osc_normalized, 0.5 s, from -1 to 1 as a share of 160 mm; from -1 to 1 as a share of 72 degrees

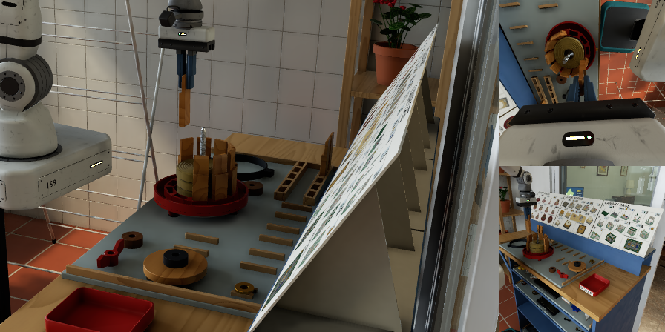R 397 135 290, 1 1 -100, -99 -15 -2, 7. Base. Camera 1110 -1098 604, -39 86 -33, 90 43 6

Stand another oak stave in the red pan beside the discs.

[-0.081, -0.088, -0.601, 0.000, 0.000, 0.000, 1.00, 0.000, 0.000, 0.000]
